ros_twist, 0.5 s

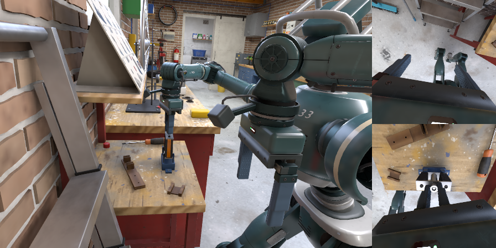R 426 -242 147, 0 0 -100, 25 -97 0, 18. L 320 266 227, 0 0 -100, 0 -100 0, 110. Base. Camera 493 573 444, -15 -94 -32, -99 13 6

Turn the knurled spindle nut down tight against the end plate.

right_twist: {linear: {x: 0.000, y: -0.001, z: 0.000}, angular: {x: 0.00, y: 0.00, z: -2.19}}
right_gripper: {position: 0.000}
left_twist: {linear: {x: 0.000, y: 0.000, z: 0.000}, angular: {x: 0.00, y: 0.00, z: 0.00}}
left_gripper: {position: 0.110}
cmd_vel: {linear: {x: 0.000, y: 0.000}, angular: {z: 0.000}}
